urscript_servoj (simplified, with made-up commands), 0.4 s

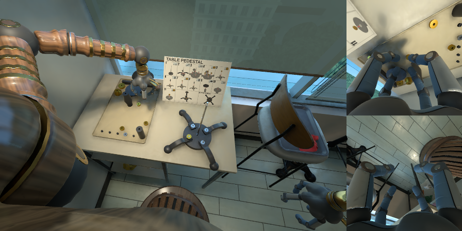R joints 107 89 -128 134 60 -65 -55, 304 -500 934, 0 0 -100, 0 100 0, 80, tips 0 -50 179, 50 0 179, 0 50 179, -50 0 179. L joints 58 94 -116 104 82 -70 75, 638 390 997, -1 12 -99, -89 -45 -5, 38, tips 0 29 179, 29 0 179, 0 -29 179, -28 0 179. Torso joints 472. Base. Camera 102 21 1703, 52 17 -84, 31 -95 0
right: servoj([1.8677, 1.5454, -2.2402, 2.3454, 1.0471, -1.1301, -0.9641])
right: rq_move(151)
right: set_thumb([0.000, -0.050, 0.179])
right: set_index([0.050, 0.000, 0.179])
right: set_middle([0.000, 0.050, 0.179])
right: set_ring([-0.050, 0.000, 0.179])
left: servoj([1.0045, 1.6346, -2.0182, 1.8217, 1.4366, -1.2130, 1.3132])
left: rq_move(206)
left: set_thumb([0.000, 0.029, 0.179])
left: set_index([0.029, 0.000, 0.179])
left: set_middle([0.000, -0.029, 0.179])
left: set_ring([-0.028, 0.000, 0.179])
set_torso([0.472])
set_base([0.000, 0.000, 0.0000])

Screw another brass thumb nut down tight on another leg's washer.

right: servoj([1.8669, 1.5446, -2.2406, 2.3443, 1.0470, -1.1303, -0.9640])
left: servoj([1.0388, 1.5727, -2.0645, 1.7427, 1.3755, -1.2225, 1.7320])
left: set_index([0.030, -0.001, 0.179])
left: set_middle([-0.001, -0.028, 0.178])
left: set_ring([-0.028, -0.001, 0.178])
